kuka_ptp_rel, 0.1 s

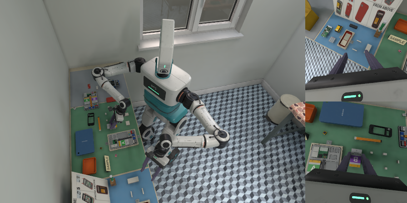R joints 88 30 -104 122 -122 94 126, 434 -150 861, 39 -24 -89, -53 -85 0, 43. L joints 105 70 -101 115 -107 71 53, 529 336 982, 50 3 -87, 7 -100 0, 70. Torso joints 347. Base. Camera 824 588 2122, -48 -42 -77, -70 71 5

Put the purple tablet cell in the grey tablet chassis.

R: PTP_REL {A1 1.09, A2 1.23, A3 -0.24, A4 1.60, A5 -0.44, A6 -1.87, A7 -4.14}
R: GRIP(40.6)
L: PTP_REL {A1 -0.06, A2 0.00, A3 -0.04, A4 0.00, A5 -0.06, A6 -0.07, A7 0.03}
